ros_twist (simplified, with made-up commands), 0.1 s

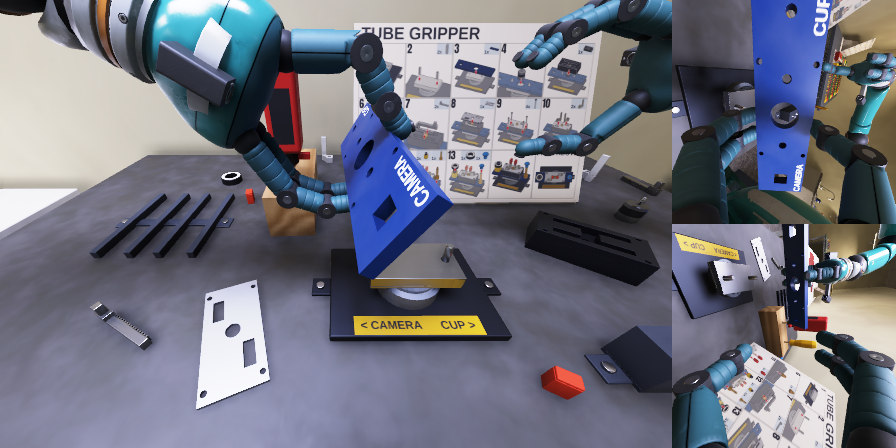R 449 -202 188, 6 93 -36, 4 36 93, 70, tips 0 -45 145, 12 43 147, -12 43 146. L 375 -26 159, 4 -84 -54, 3 -53 84, 51, tips 0 34 145, 12 -34 146, -12 -34 146. Base. Head 0 38. Camera 195 0 233, 79 0 -61, 0 -100 0

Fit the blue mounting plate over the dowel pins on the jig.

right_twist: {linear: {x: 0.043, y: -0.194, z: 0.037}, angular: {x: -0.63, y: 0.02, z: -0.20}}
right_gripper: {position: 0.070}
right_thumb: {thumb_x: 0.000, thumb_y: 0.000, thumb_z: 0.000}
right_index: {index_x: 0.000, index_y: 0.000, index_z: 0.000}
right_middle: {middle_x: 0.000, middle_y: 0.000, middle_z: 0.000}
left_twist: {linear: {x: -0.004, y: -0.017, z: 0.005}, angular: {x: 0.68, y: -0.05, z: -0.41}}
left_gripper: {position: 0.036}
left_thumb: {thumb_x: 0.000, thumb_y: 0.000, thumb_z: 0.000}
left_index: {index_x: 0.000, index_y: 0.000, index_z: 0.000}
left_middle: {middle_x: 0.000, middle_y: 0.000, middle_z: 0.000}
cmd_vel: {linear: {x: 0.000, y: 0.000}, angular: {z: 0.00}}
head: {pan: 0.00, tilt: 0.00}
